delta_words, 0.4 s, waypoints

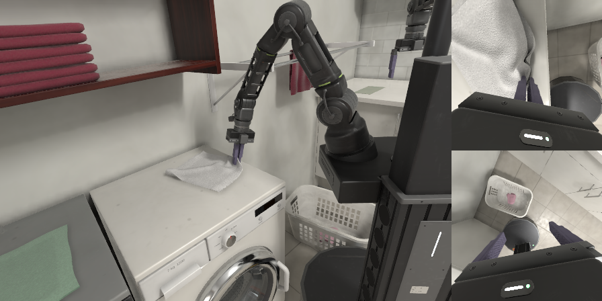R 777 234 1102, 0 100 0, 99 0 -11, 110. L -4 501 928, -22 97 -7, 92 23 30, 6. Camera 1377, -4 43 90, 99 10 0

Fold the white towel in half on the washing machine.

R right 0 tipaway 0 L left 9 up 25 near 3 cw 1 tipright 1 close 1
